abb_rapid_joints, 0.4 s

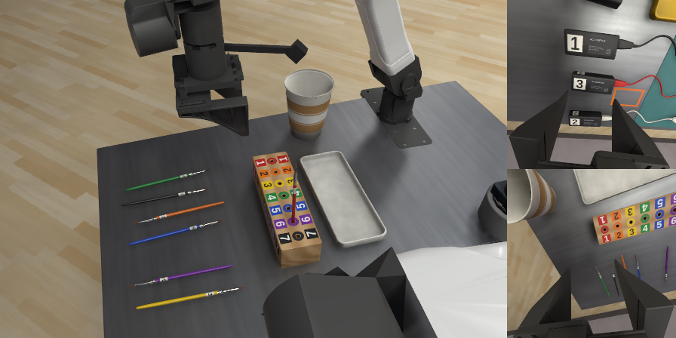R joints 13 26 73 83 90 17, 387 -216 921, -3 -1 -100, 7 100 -2, 75. L joints 1 22 79 77 91 -1, 395 296 918, 4 2 -100, 4 100 2, 75. Camera 479 364 1360, -13 -71 -69, -98 21 -2
T_ROB_R: MoveAbsJ [12.5,26.1,72.7,83.1,90.4,16.8], vmax, fine, tool0;
T_ROB_R: g_MoveTo 75.0;
T_ROB_L: MoveAbsJ [1.3,21.7,79.1,77.1,91.1,-0.8], vmax, fine, tool0;
T_ROB_L: g_MoveTo 75.0;

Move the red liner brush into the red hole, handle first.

T_ROB_R: MoveAbsJ [16.8,21.5,77.0,81.5,83.6,47.4], vmax, fine, tool0;
